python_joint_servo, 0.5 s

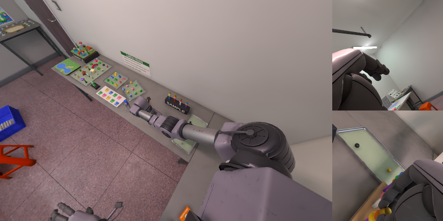R joints 40 3 33 -6 -109 167, 473 -348 161, 0 0 -100, -98 -17 0, 7, tips 15 34 124, 21 56 126, 5 57 125, -12 43 55, -28 40 51. L joints -26 8 136 136 31 -134, 443 257 384, 75 26 -61, -59 -17 -79, 96, tips 15 12 123, 26 -105 124, 5 -106 125, -16 -106 122, -40 -102 103. Torso joints 666. Base. Camera 197 -56 983, 28 -42 -87, -83 -55 0
right.servo_j([0.707, 0.048, 0.568, -0.099, -1.906, 2.921])
right.gripper.move(0.007)
right.move_thumb(0.015, 0.034, 0.124)
right.move_index(0.021, 0.056, 0.126)
right.move_middle(0.005, 0.057, 0.125)
right.move_ring(-0.012, 0.043, 0.055)
right.move_little(-0.028, 0.040, 0.051)
left.servo_j([-0.448, 0.145, 2.376, 2.372, 0.550, -2.337])
left.gripper.move(0.096)
left.move_thumb(0.015, 0.012, 0.123)
left.move_index(0.026, -0.105, 0.124)
left.move_middle(0.005, -0.106, 0.125)
left.move_ring(-0.016, -0.106, 0.122)
left.move_little(-0.040, -0.102, 0.103)
torso.move(0.666)
base.move(0.000, 0.000, 0.000)

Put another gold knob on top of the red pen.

right.servo_j([0.707, 0.048, 0.567, -0.098, -1.904, 2.919])
right.gripper.move(0.022)
right.move_thumb(0.015, 0.026, 0.124)
right.move_index(0.022, 0.066, 0.126)
right.move_middle(0.005, 0.066, 0.125)
right.move_ring(-0.012, 0.042, 0.058)
right.move_little(-0.028, 0.039, 0.053)
